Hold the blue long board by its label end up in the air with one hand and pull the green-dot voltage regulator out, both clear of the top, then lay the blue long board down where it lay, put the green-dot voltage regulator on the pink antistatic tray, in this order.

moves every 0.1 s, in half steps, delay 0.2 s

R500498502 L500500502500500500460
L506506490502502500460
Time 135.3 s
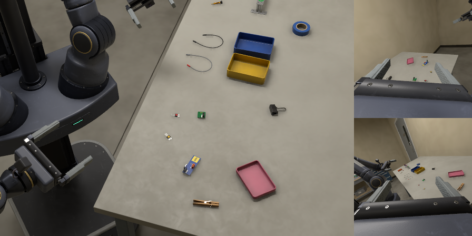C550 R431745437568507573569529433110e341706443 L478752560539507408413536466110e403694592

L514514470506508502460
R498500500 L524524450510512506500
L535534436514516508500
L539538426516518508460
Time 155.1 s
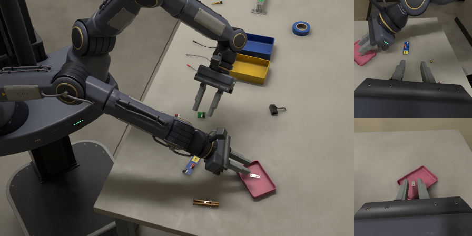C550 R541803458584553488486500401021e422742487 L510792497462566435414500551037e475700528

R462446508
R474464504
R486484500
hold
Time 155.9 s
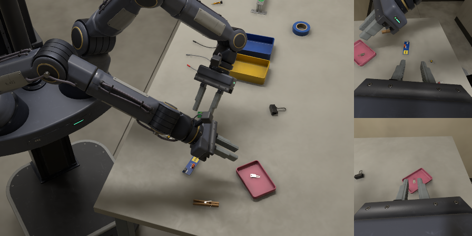C550 R533792459583554488486500401021e416727487 L511792497462566435414500551037e475701528

hold
hold
hold
hold
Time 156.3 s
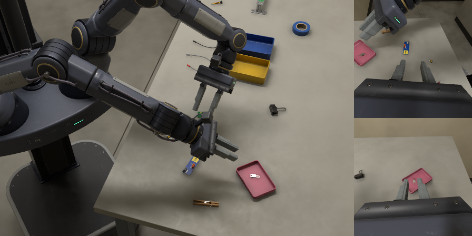C550 R533792459583554488486500401021e416727487 L511792497462566435414500551037e475700528

done
